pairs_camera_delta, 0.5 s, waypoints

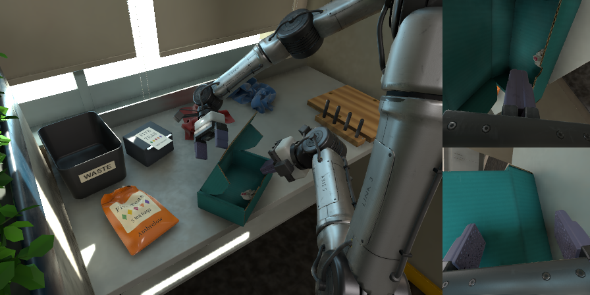R -30 7 907, 6 93 -36, -59 33 74, 94. L 123 51 812, -62 29 73, 59 79 18, 0. Camera 683, 1 -77 -64

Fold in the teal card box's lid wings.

R: position x=-1 y=-1 z=+0 rotation rx=+0.0 ry=+0.0 rz=+0.0 | L: position x=+3 y=+71 z=+37 rotation rx=-1.0 ry=+0.9 rz=-1.2 grip=+1
